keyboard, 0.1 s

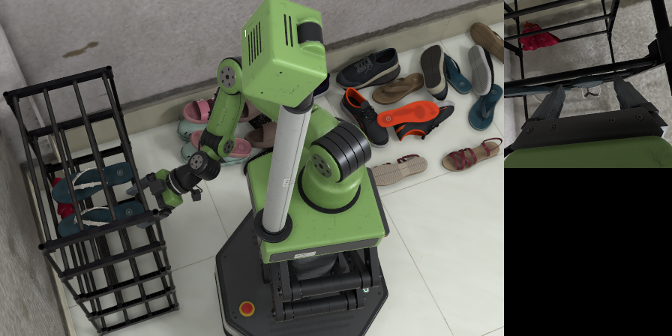R -221 1584 716, -78 55 -29, 35 0 -94, 90. Camera 2225, 4 88 47, 100 -5 0

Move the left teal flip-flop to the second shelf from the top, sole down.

> d12 r7 w5
